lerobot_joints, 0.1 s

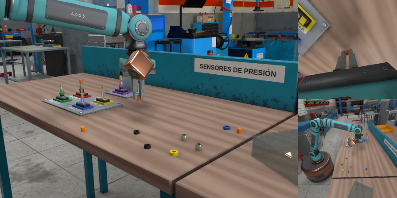R joints -4 23 79 0 78 100, 884 63 52, 0 0 -100, 100 -10 0, 11. Camera 542 -873 296, 36 90 -25, 92 -38 -2
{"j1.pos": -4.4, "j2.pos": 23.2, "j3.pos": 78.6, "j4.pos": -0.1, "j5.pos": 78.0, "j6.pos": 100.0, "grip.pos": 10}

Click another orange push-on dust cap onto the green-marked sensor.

{"j1.pos": -7.7, "j2.pos": 19.5, "j3.pos": 81.3, "j4.pos": -0.1, "j5.pos": 79.1, "j6.pos": 101.9, "grip.pos": 0}
